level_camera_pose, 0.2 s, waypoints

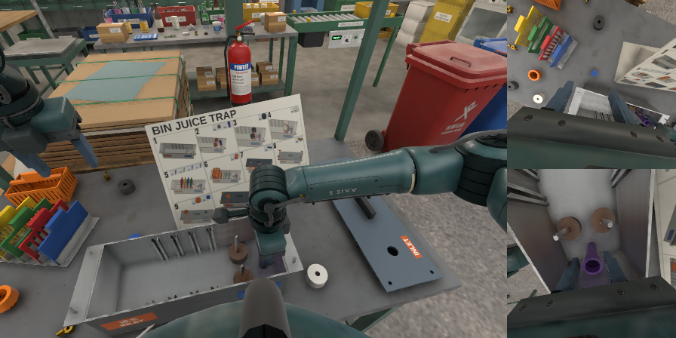R 23 492 252, 0 100 1, -22 -1 97, 44. L -332 285 308, -6 99 15, 94 0 33, 66. Base. Camera 572, 0 69 72, 100 0 0
R506623313500600501478499597044 L417571327494599515594500533066 B500500500

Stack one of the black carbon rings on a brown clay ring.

R506620313500600501478499597044 L413580336492599514589500545066
